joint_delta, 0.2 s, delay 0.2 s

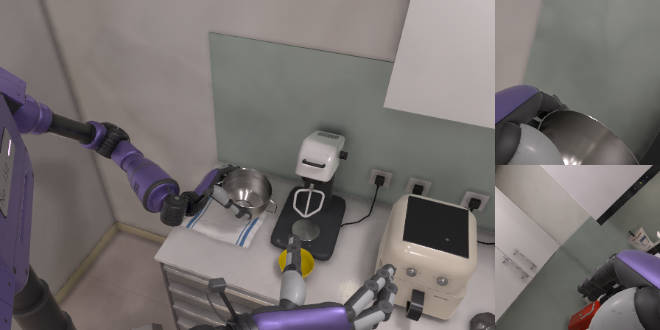R joints 15 30 13 130 -146 59 -88, 790 -444 610, 70 70 -11, 71 -71 2, 168, tips 26 -18 216, 37 182 218, 7 183 219, -22 184 213, -49 181 180. L joints 40 26 -75 104 -24 -104 160, 800 224 154, 83 -10 -54, -19 -98 -10, 168, tips 25 24 210, 37 -193 211, 6 -189 216, -22 -188 211, -47 -178 181. Torso joints 685. Camera 449 -864 1334, 24 71 -67, 95 -32 -1

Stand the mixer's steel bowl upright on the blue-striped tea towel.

R501500500500498502501500 L386568570568426573553500t498487502i500516505m502516503l499494496
